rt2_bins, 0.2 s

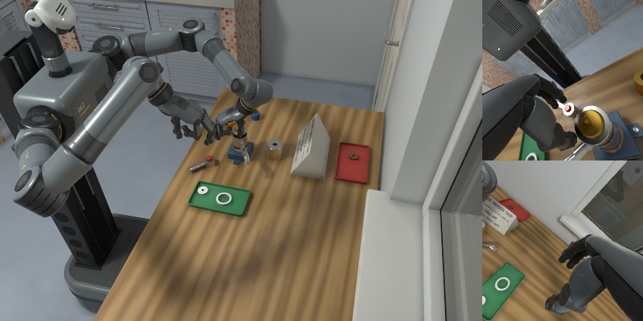R 508 -147 355, 0 0 -100, 100 0 0, 64, tips 17 6 124, 27 86 125, 6 86 125, -13 40 67. L 521 134 124, 0 0 -100, 99 16 0, 55, tips 16 -14 123, 27 -85 125, 6 -85 125, -13 -40 67. Base. Camera 848 -933 1077, -19 69 -70, 97 23 -4

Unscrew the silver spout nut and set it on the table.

0 128 130 128 128 128 128 85 128 128 128 128 128 128 128 128 128 128 128 128 140 142 129 128 129 115 92 129 129 128 128 128 128 128 128 128 128 128 128 128 128 128
